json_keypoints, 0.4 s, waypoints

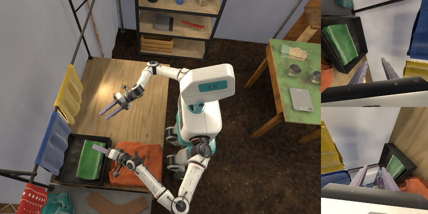R 604 -14 1095, 80 48 -36, -43 3 -90, 53. L 620 194 1094, 81 -42 -40, 43 -4 90, 54. Base. Camera 346 544 2304, -6 -45 -89, -100 3 6
{"right": {"points": [508.0, -71.9, 1138.3, 619.5, -15.2, 1128.1, 588.1, -13.1, 1061.7]}, "left": {"points": [522.9, 244.7, 1142.8, 636.1, 192.2, 1127.9, 604.5, 195.5, 1061.0]}, "base": [0.0, 0.0, 0.000]}

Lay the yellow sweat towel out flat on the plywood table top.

{"right": {"points": [506.8, -127.0, 1139.0, 610.9, -64.5, 1170.7, 607.0, -64.0, 1097.4]}, "left": {"points": [523.6, 206.4, 1139.4, 626.4, 141.4, 1170.6, 622.6, 142.0, 1096.7]}, "base": [0.2, 0.0, 0.000]}
